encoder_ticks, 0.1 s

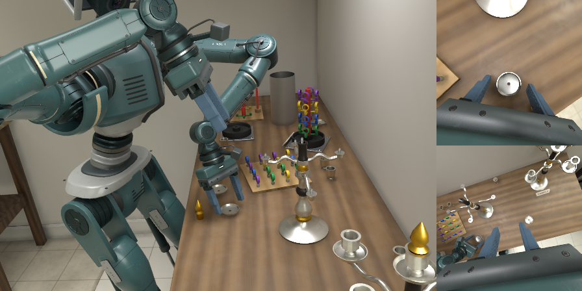R joints 130 66 -102 119 -79 83 38, 433 -254 1183, 41 12 -90, 27 -96 0, 42. L joints 89 9 -127 121 -136 63 105, 320 2 829, 32 -14 -94, -42 -91 -1, 76. Torso joints 427. Base. Camera 708 -873 1439, -38 83 -41, 92 37 -10
3527,2797,885,3398,1146,2995,2475,42,3059,2151,599,3424,503,2769,3246,76,427,0,0,2048

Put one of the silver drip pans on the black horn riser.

3527,2797,885,3398,1146,2995,2475,42,3041,2149,591,3411,486,2765,3246,76,427,0,0,2048
